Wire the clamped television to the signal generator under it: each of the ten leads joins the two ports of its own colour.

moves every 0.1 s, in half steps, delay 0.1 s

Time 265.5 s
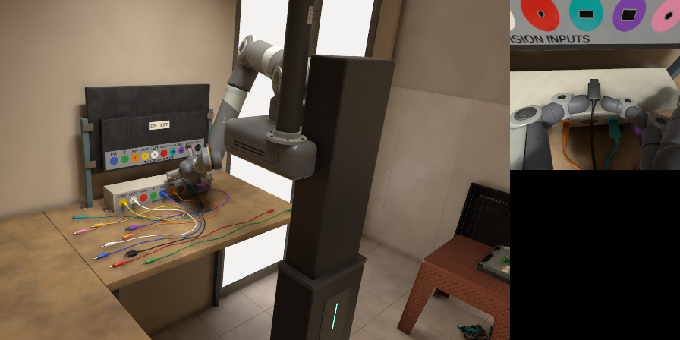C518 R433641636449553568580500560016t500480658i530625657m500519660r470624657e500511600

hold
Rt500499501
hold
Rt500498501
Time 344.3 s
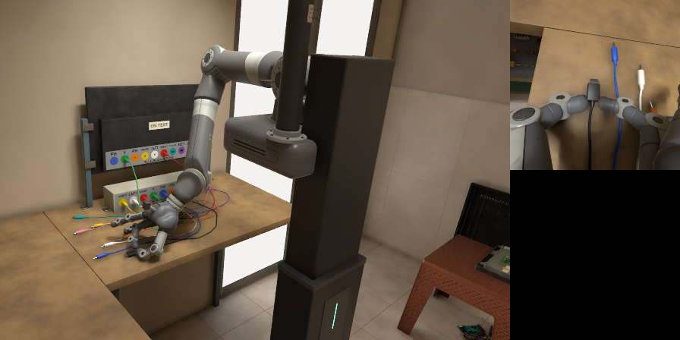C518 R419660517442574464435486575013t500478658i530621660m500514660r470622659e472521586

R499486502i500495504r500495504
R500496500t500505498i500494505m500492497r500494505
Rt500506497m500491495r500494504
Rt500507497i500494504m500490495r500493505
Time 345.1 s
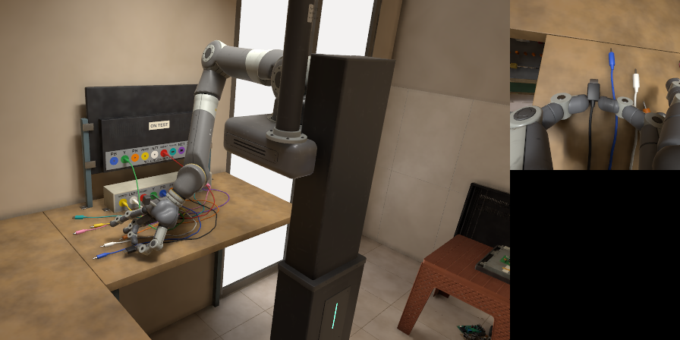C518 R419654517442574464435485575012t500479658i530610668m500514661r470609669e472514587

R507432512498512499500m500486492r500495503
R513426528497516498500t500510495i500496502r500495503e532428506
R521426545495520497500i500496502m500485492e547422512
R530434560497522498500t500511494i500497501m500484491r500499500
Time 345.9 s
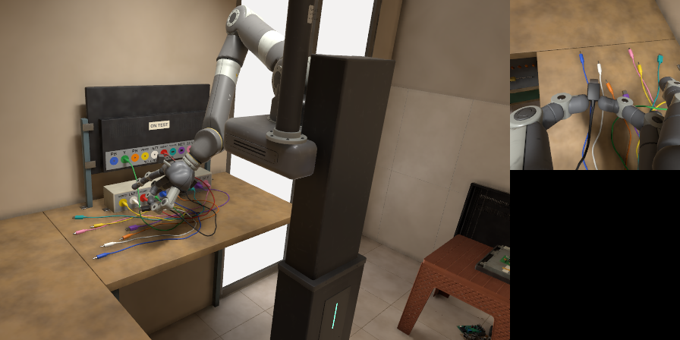C518 R428628536437574477456490589012t500479658i530603672m500514661r470603672e492489592

R540480588497520501500m500480488r500501499
R539484590497520501500t500513493i500499501r500498501e586478511
R539486590498520499500t500512494i500495503m500482490r500494503
R536490591498520499500t500512493i500492504r500493504
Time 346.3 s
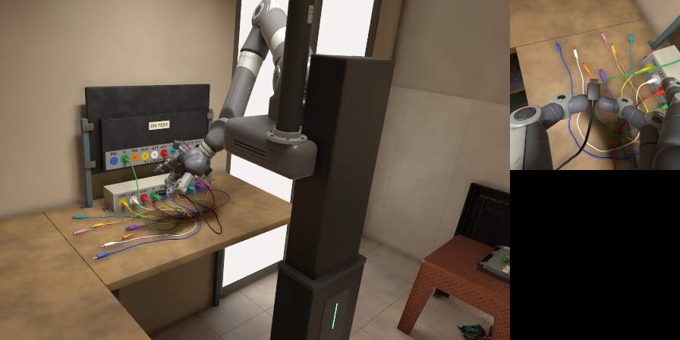C518 R437623556434574486471492595012t500479659i530606671m500514661r470605671e512482595

R535494590497520501500i500493504r500493504
R535496592497522501500i500494503r500494503
R534500594500522500500
R530502593500522500500
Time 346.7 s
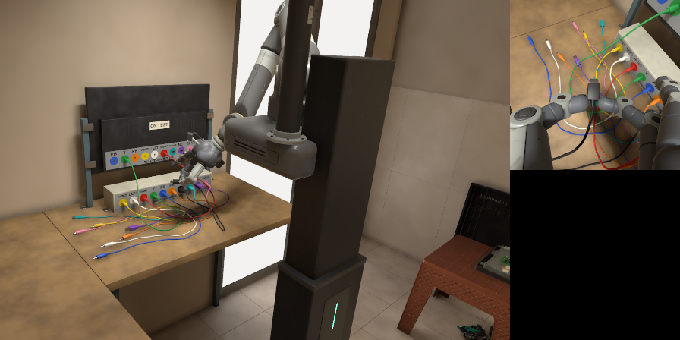C518 R445621577433574496487494599012t500479659i530598675m500514661r470598675e530480596

R528504592497522501500
R527506594497524501500e543510500
R527508594500526500500
R523510594500526500500t500513493i500499500m500480488r500499500
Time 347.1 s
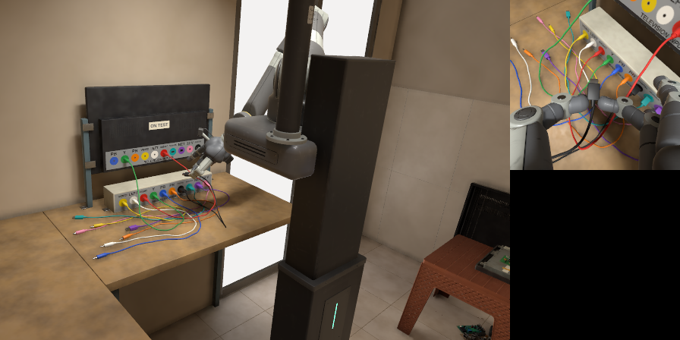C518 R452622598433574506504495600012t500479659i530596676m500514661r470596676e543483596

R520512594500528500500t500516491m500476485
R519516596499530502500t500518489m500473482
R514520593497532501500t500520488m500471480
R507522588498534499500t500520487m500470479r500501500
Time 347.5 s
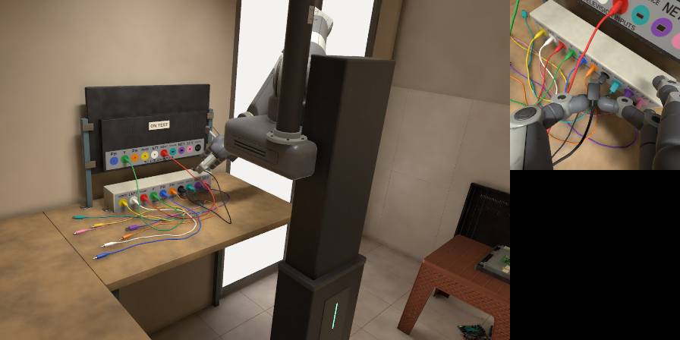C518 R457625620435574520525496597012t500479659i530595676m500514661r470595676e547487597

R503522583500534500500t500521487i500502500r500502500
R500524574500536500500t500521486i500502499m500469478r500502499
R497526567500536500500i500502499m500469477r500502499
R492526557500536500500t500522485m500468476
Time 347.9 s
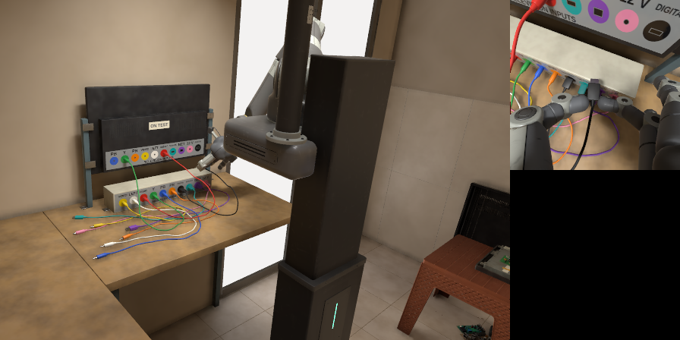C518 R458630639442574534550499587011t500479659i530597675m500514661r470597676e540491599

R488526547500536500500
R487524539500534500500e421510504
R486524532500530500500t500523484i500499501m500466475r500499501
R487524523501518498500
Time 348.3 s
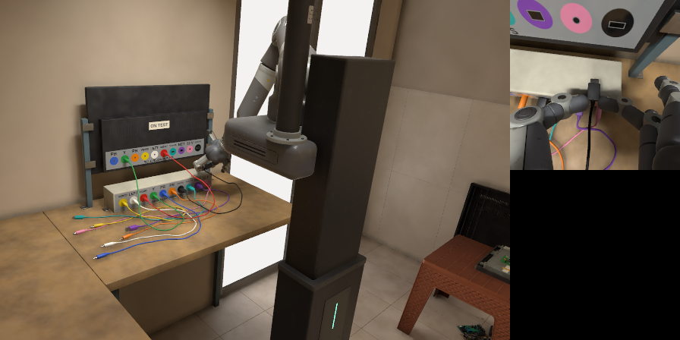C518 R456636650452574547571501571011t500479659i530597675m500514661r470598675e526494601

R489522517t500524483i500498501m500465473r500498501
R493512510t500523484i500497501m500467475r500497501
Rt500520487i500495502m500471480r500495502
Rt500517489i500496502m500475484r500495502
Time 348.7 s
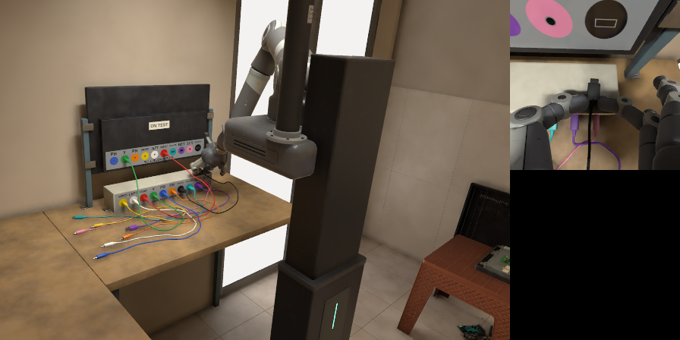C518 R454640655457574551576500565011t500479659i530595676m500514661r470596676e519498602

R498502499500502500500t500519488i500498501m500472481r500498501
Rt500521486i500501500m500469478r500501500
R498502499500500500500t500523484m500467475r500502499
Rt500524483i500502499m500465473
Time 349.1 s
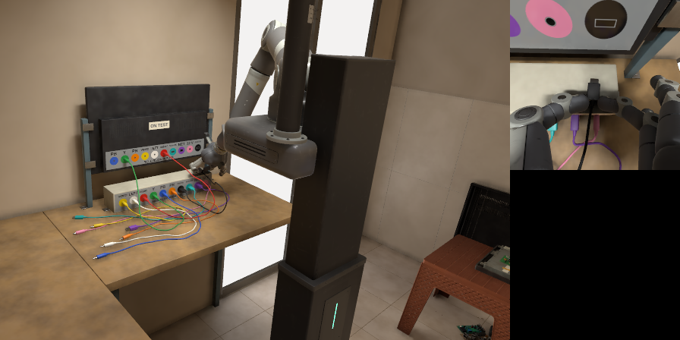C518 R454640655457574551577500564011t500479659i530592677m500514661r470592677e519498602

hold
hold
hold
R499502497502502501500t500519488m500472481
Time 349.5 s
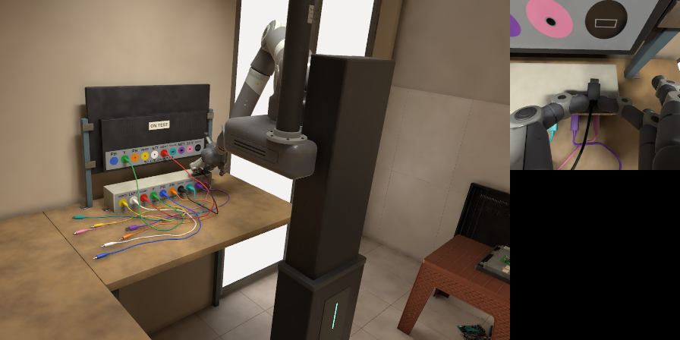C518 R454640655457574551577500564011t500479659i530594677m500514661r470594677e519498602

R498502496503502502500t500507497m500489495
R498504496511504509500t500499500m500501500
R499508494520504518500t500498500m500502500
R499508494523502520500t500496500m500504500
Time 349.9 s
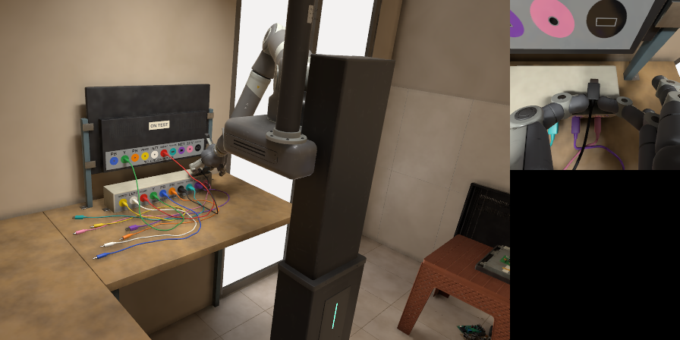C518 R454641654453566559578500562012t500479659i530594677m500514661r470594677e523504603

R498506499521502519500t500495500i500502499m500506500r500502499
R498504499t500497500i500509496r500509496
R498504499504500505500t500499500i500511494r500511494
hold
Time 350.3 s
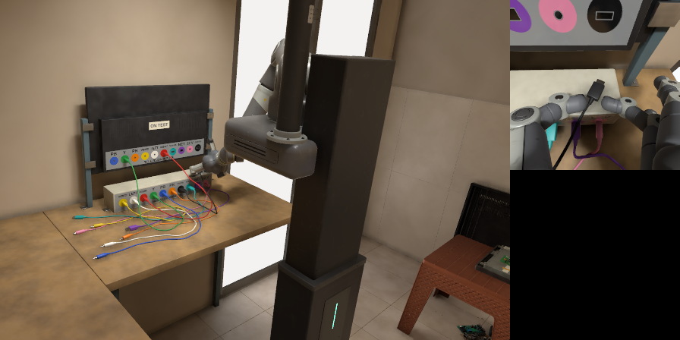C518 R453641654449557565579501561020t500476659i530599674m500520661r470599675e529512604

hold
Ri500502499r500502499
hold
R500502500500502500500
R498500499500516500500t500500501
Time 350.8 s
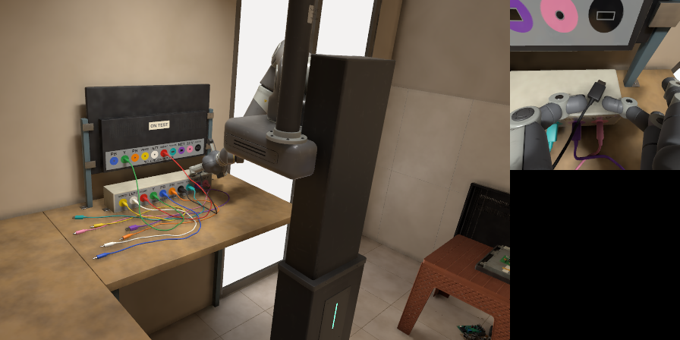C518 R453641654448556565579501561021t500476658i530606671m500520661r470605671e530513605

R495498497501530498500
R491498496501536498500
R492500497500538500500t500501500i500506496r500506496e458514499
R495500497500536500500t500502499i500512492m500499499r500512493
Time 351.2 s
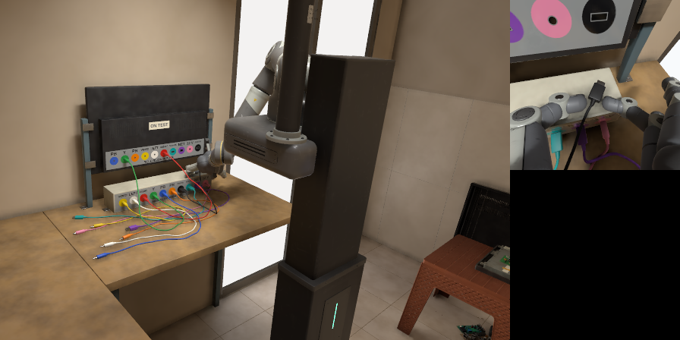C518 R452641654464556575590501543021t500476659i530606671m500520661r470605671e525514605

R495500497501534498500i500513491r500514490
R495502497501526498500i500511492r500512491
R497502498500516500500i500508494
Rt500501500r500503498
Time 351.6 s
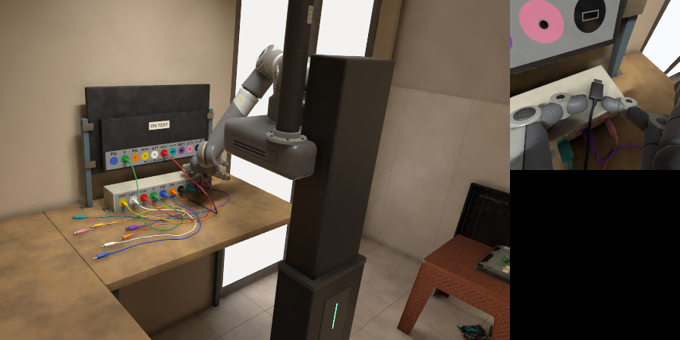C518 R452641654481556581597501522018t500478658i530620661m500520660r470618663e517518604

hold
Rr500505496
Rr500504496
R500502500
